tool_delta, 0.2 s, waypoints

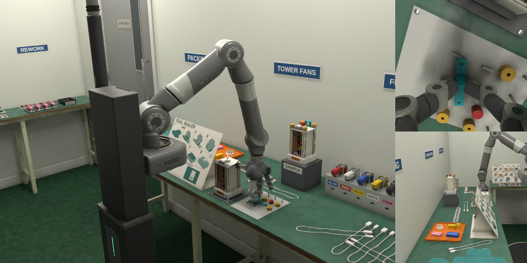R 232 838 1616, 0 100 -1, 49 0 87, 7, tips 0 -17 175, 30 109 169, 0 13 178, -30 109 169. Base. Camera 881, -1 31 95, 100 4 0

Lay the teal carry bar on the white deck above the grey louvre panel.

R500500458500500500493t500510496i500490506m500485494r500496503 B499500500
